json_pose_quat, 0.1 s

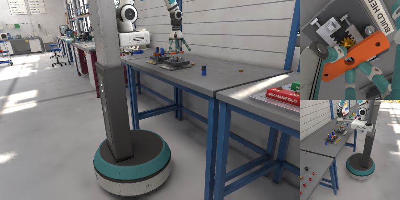R 425 4 940, -1 1 -100, -2 100 1, 27, tips 0 -21 147, 90 -29 145, 13 18 146, -12 18 146, -100 -33 140. Base. Camera -394 -1323 1150, 37 86 -35, 91 -42 -6
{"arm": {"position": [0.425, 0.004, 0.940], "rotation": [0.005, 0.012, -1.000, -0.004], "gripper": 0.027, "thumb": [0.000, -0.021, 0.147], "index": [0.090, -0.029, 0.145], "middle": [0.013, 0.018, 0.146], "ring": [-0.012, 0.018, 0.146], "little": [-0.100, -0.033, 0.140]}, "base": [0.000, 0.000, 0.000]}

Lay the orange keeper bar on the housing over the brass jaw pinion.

{"arm": {"position": [0.425, 0.001, 0.928], "rotation": [0.005, 0.018, -1.000, -0.001], "gripper": 0.012, "thumb": [0.000, -0.009, 0.141], "index": [0.089, -0.029, 0.145], "middle": [0.011, 0.009, 0.142], "ring": [-0.010, 0.008, 0.142]}}
